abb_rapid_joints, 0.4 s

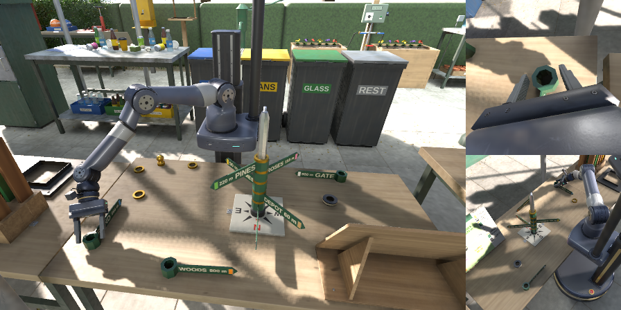R joints 43 86 41 65 51 71, 662 -353 36, 70 30 -64, 39 -92 -1, 64. Torso joints 439. Base. Camera 1167 200 729, -84 -11 -54, -13 99 0
MoveAbsJ [43.4,86.3,40.8,65.1,50.9,71.0], vmax, fine, tool0;
g_MoveTo 63.7;
Set_torso [438.8];
Set_base [0.0,0.0,0.0];

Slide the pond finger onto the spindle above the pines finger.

MoveAbsJ [43.3,87.7,39.7,65.4,50.6,70.7], vmax, fine, tool0;
Set_base [0.0,-0.1,0.0];
